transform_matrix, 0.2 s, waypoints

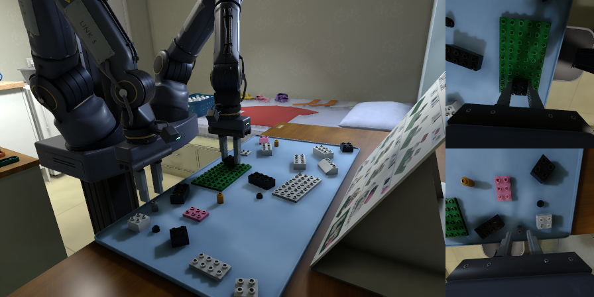R 349 -219 52, 0 0 -100, 1 -100 0, 30. L 388 46 39, 0 0 -100, -100 -1 0, 30. Base. Camera 801 -587 346, -53 77 -34, 83 55 -7
right matrix: 1.000 0.005 0.003 0.349 0.005 -1.000 -0.003 -0.219 0.003 0.003 -1.000 0.052; gripper: 0.030
left matrix: 0.010 -1.000 -0.004 0.388 -1.000 -0.010 0.000 0.046 0.000 0.004 -1.000 0.039; gripper: 0.030
base: 0.000 0.000 0.000

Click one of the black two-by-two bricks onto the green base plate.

right matrix: 1.000 0.005 0.003 0.349 0.005 -1.000 -0.003 -0.218 0.003 0.003 -1.000 0.051
left matrix: 0.009 -1.000 -0.005 0.389 -1.000 -0.009 0.000 0.045 0.000 0.005 -1.000 0.036; gripper: 0.000
